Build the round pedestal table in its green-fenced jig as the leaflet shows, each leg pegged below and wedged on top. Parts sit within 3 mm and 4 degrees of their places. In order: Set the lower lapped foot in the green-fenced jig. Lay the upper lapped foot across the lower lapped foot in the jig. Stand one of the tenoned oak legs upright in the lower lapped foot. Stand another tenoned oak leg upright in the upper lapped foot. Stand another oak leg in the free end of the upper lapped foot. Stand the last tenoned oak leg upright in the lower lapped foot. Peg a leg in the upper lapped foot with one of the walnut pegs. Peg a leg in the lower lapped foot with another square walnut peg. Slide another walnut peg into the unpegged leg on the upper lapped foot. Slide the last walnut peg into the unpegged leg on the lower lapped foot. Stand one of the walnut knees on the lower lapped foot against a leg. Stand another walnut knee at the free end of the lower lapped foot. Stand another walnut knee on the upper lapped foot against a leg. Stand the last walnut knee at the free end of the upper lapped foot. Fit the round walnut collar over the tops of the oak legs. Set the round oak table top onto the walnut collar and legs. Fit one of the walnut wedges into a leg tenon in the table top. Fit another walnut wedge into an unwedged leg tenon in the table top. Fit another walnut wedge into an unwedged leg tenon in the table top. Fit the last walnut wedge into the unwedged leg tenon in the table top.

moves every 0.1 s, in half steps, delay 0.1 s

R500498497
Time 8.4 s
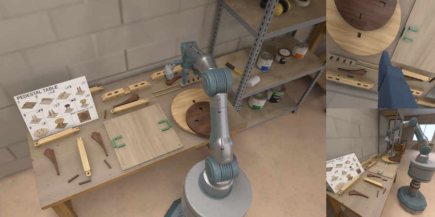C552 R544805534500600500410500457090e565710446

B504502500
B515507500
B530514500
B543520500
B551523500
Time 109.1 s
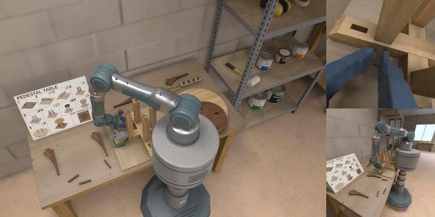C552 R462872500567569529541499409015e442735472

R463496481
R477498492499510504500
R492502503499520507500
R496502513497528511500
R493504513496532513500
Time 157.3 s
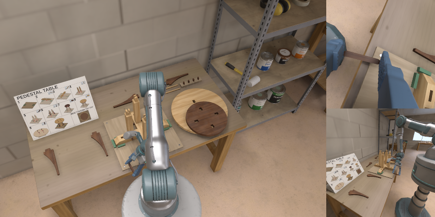C552 R465864427442581490451476584066e497717447

R620486520506516511500
R611490547504514507500
R600492569504512504500
R585494591500510500500
R575494604
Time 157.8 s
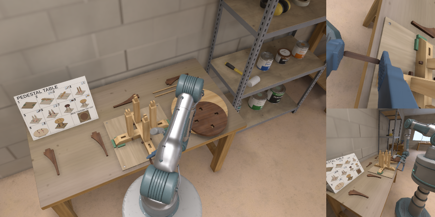C552 R494861437435576502466468588066e537718443

R559496614497504494500
R548496617497502492500
R535496618496500490500
R527498621494498489500
R517500623494498486500
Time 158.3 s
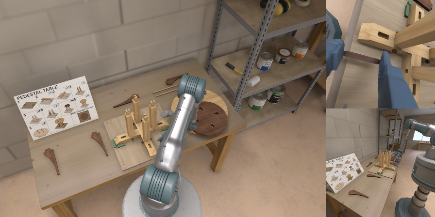C552 R508861467439579500465474590066e539718442

R509500623494498486500
R499500622494498486500
R490502616494496486500
R486502595496496487500
R485500569496498490500
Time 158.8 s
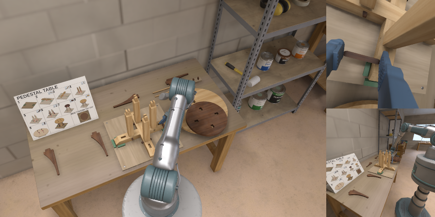C552 R509862499450586492459485590066e530728448

R491498535
hold
R500498497
hold
hold
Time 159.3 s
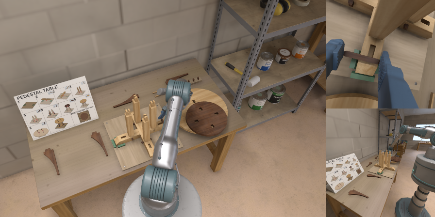C552 R508862506452587490459488590066e526734450

R500504497
R501510496
R501512496
R500510497
hold
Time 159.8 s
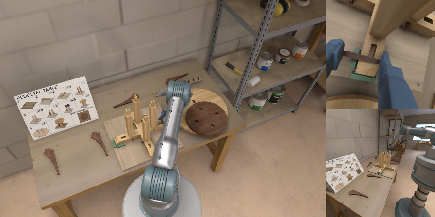C552 R508865506452587490459488590066e526736451

hold
hold
R499498496500500500512
hold
hold
hold
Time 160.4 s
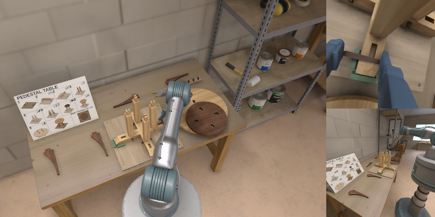C552 R508865506452587490459488590072e526736451

R499498499
hold
R499486499
R497464500
R499450499501510504500
R504454493503530511500
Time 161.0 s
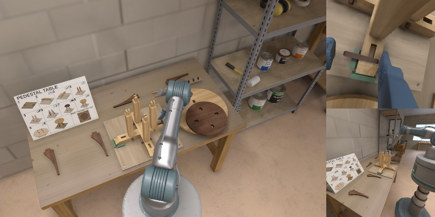C552 R508863506452587490459488590078e526734450

R511468486503546520500
R514480483503552523500
R514488483503554523460
R513492484502556521460
R511494483500556523460
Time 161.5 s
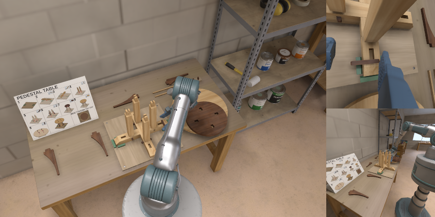C552 R510855503440579513497482598078e534724446

R511494483500556523460
R513496484500556523477
R513498484500556523500
R510500484502556521500
R510502484502558521500
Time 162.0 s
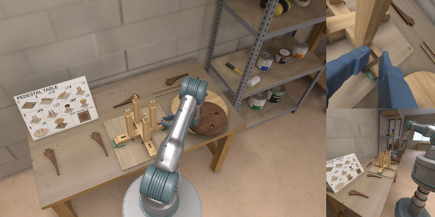C552 R514855499440567544549487586021e541721442

R511506486502556521500
R513512487503556520500
R511512489503548517500
R508510489503538511500
R507504493502524507500
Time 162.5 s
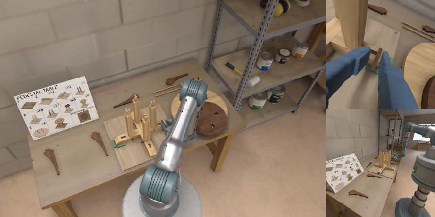C552 R516858496458557571585498553021e541726444

R501502496500512503500
hold
R499498499
hold
hold
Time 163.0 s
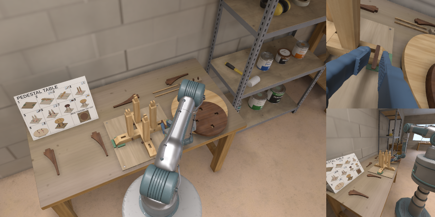C552 R517859495464555576591500542021e540728445

hold
R497496497
hold
R497496497
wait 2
R496516504
R493534510
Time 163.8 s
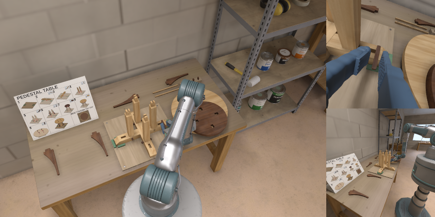C552 R517859495464555575590500543021e539728445

R493538507501498499500
R496528501
R499512496
R499502496
hold
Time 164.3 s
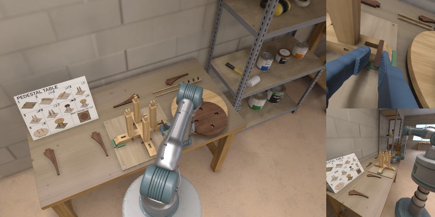C552 R516866497464555575590500543021e539736447

R499498499500500500486
hold
hold
hold
hold
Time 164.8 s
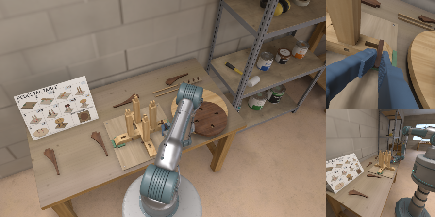C552 R516866497464555575590500543009e539736447

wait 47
R497488483
R494482466
R487488448500502500500
R479502441
R470514440
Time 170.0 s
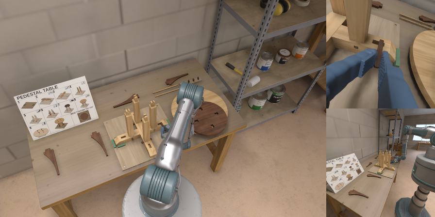C552 R514865489464555576590500543009e539734447

R465522447
R463526458
R466526472
R477516483
hold
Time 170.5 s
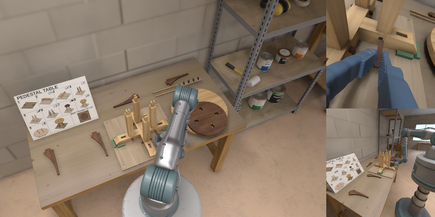C552 R505871479464555576590500543009e534742450

hold
hold
R496498504499502501500
R496498510499504501500
R494496511
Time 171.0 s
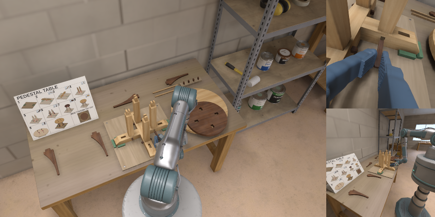C552 R505871479465555576591501542009e533743450

R494496511
R490496519
R486496526
R482496530
R485498527
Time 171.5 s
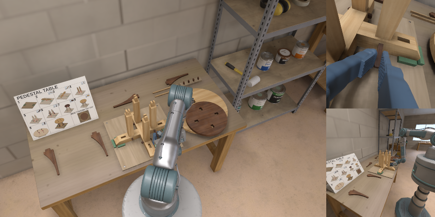C552 R503871485465555576591501541009e529742451

R489496517
hold
hold
R500498497
R500498497501500501506
hold
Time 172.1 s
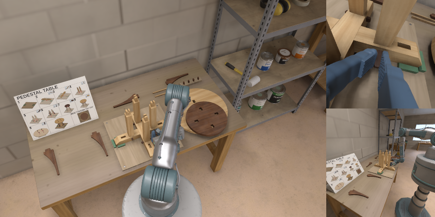C552 R501871488465555576591501541009e525741452

hold
hold
R501496496
R508496483
R518496467
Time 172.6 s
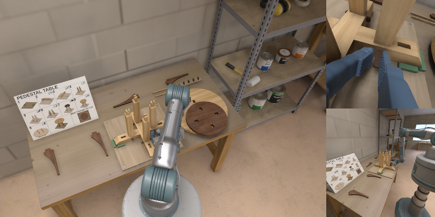C552 R501871488465555576591501541015e526742452

R521498459
R519498460499498499500
R508500472493490493500
R500502486486480489500
R494504492477468486500
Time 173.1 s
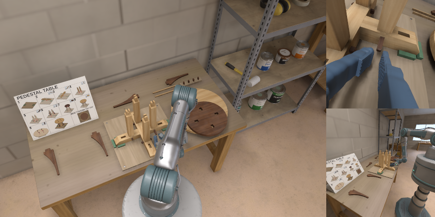C552 R505871480463558573589500545015e533742450

R494506489471462483500
R497504489473464482500
R497502492479472485500
R494498506489484492500
R489496517
